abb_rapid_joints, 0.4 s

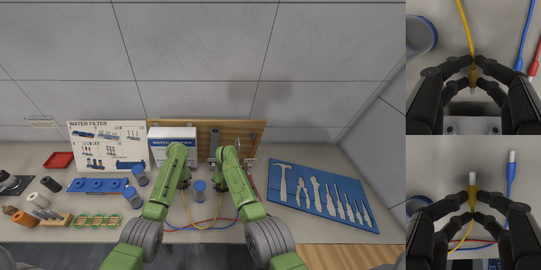R joints -14 -7 68 29 144 111 -112, 515 -93 58, -1 -1 -100, -1 -100 1, 8, tips 18 -13 146, 18 11 145, -18 6 147, -18 -9 148. L joints -11 2 44 51 42 -122 -36, 530 109 58, -2 1 -100, -2 100 1, 1, tips 19 9 147, 18 -9 147, -18 -13 146, -18 11 146. Torso joints 817. Base. Camera 115 0 827, 71 0 -71, 1 -100 0
T_ROB_R: MoveAbsJ [-13.7,-7.0,67.8,29.2,144.0,110.6,-111.5], vmax, fine, tool0;
T_ROB_R: g_MoveTo 8.0;
T_ROB_R: Set_thumb [18.5,-13.0,145.8];
T_ROB_R: Set_index [18.4,10.9,145.4];
T_ROB_R: Set_middle [-18.4,6.2,147.2];
T_ROB_R: Set_ring [-18.4,-9.4,147.5];
T_ROB_L: MoveAbsJ [-11.3,2.1,44.4,51.1,41.8,-122.1,-35.7], vmax, fine, tool0;
T_ROB_L: g_MoveTo 1.3;
T_ROB_L: Set_thumb [18.7,8.6,147.4];
T_ROB_L: Set_index [18.4,-8.6,147.3];
T_ROB_L: Set_middle [-18.4,-12.6,145.8];
T_ROB_L: Set_ring [-18.4,11.4,146.2];
Set_torso [817.4];
Set_base [0.0,0.0,0.0];

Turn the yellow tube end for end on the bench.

T_ROB_R: MoveAbsJ [-13.0,1.4,56.5,26.5,148.3,101.8,-108.4], vmax, fine, tool0;
T_ROB_R: g_MoveTo 0.0;
T_ROB_R: Set_thumb [18.4,2.4,138.2];
T_ROB_R: Set_index [18.4,-10.9,134.3];
T_ROB_R: Set_middle [-18.4,-20.5,131.8];
T_ROB_R: Set_ring [-18.4,18.2,131.7];
T_ROB_L: MoveAbsJ [-12.0,8.5,35.5,47.0,36.1,-111.3,-41.6], vmax, fine, tool0;
T_ROB_L: g_MoveTo 0.2;
T_ROB_L: Set_thumb [18.5,-11.1,136.9];
T_ROB_L: Set_index [18.4,19.1,131.5];
T_ROB_L: Set_middle [-18.4,11.2,133.9];
T_ROB_L: Set_ring [-18.4,-13.5,133.3];
Set_base [-0.1,0.0,0.0];
